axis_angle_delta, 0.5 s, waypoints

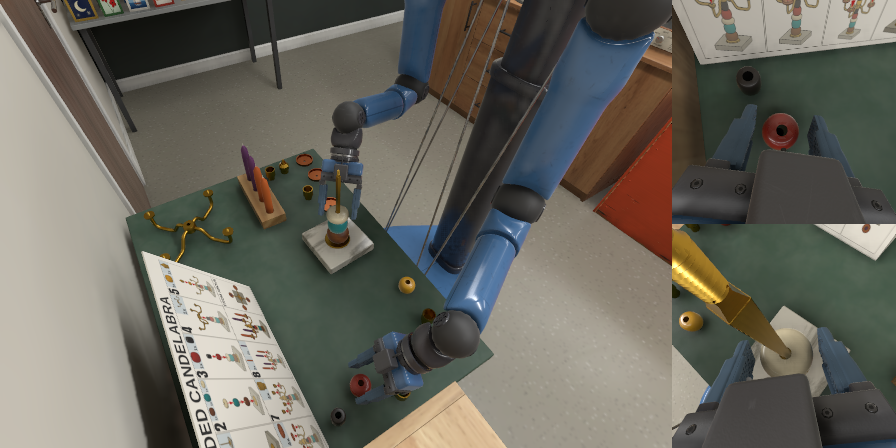R 437 -1 874, 44 51 -74, 76 -65 0, 69. L 588 336 790, 63 -24 -74, -35 -94 0, 57. Base. Camera 738 485 1519, -33 -54 -77, -86 52 0

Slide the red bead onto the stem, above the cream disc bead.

right position: 0.1 0.0 0.1; rotation: -0.70 0.70 0.14 0.5
left position: 0.2 -0.1 -2.6; rotation: 0.98 0.22 -0.02 0.5
base: 0.0 0.0 0.0
